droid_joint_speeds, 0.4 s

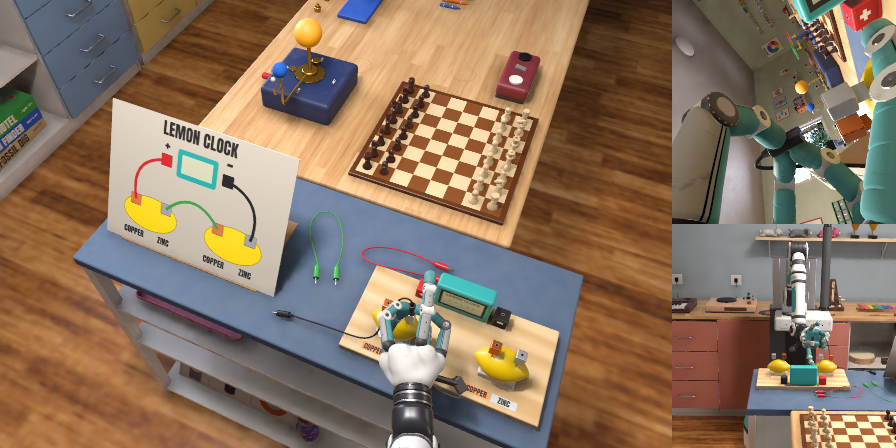R joints -2 34 121 -21 -68 -87, 729 102 153, 93 36 1, -35 93 -10, 9, tips 0 -12 131, 89 -28 145, 7 11 132, -7 10 132, -89 -29 145. Torso joints 549. Base. Camera 237 17 1008, 55 26 -79, 42 -91 0

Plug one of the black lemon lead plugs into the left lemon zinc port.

[-0.02, 0.07, -0.12, 0.02, 0.05, 0.01, 1.00, 0.000, 0.000, 0.000, 0.000, 0.000, 0.000, 0.000, 0.000, 0.000, 0.000, 0.000, 0.000, 0.000, 0.000, 0.000, 0.000, 0.000, 0.000, 0.000]
